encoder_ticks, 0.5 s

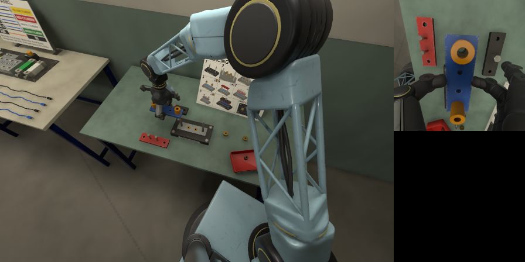R joints -50 39 23 94 -18 51 64, 354 652 156, 0 1 -100, 97 26 0, 45, tips 0 -35 159, 30 95 176, 0 33 161, -30 100 175. Torso joints 485. Camera -2 240 821, 43 27 -86, 53 -85 0
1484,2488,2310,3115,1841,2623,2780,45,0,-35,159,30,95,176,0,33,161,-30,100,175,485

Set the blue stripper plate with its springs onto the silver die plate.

1585,2397,2313,3269,1863,2561,2702,30,0,-15,148,30,95,176,0,0,143,-30,100,174,486
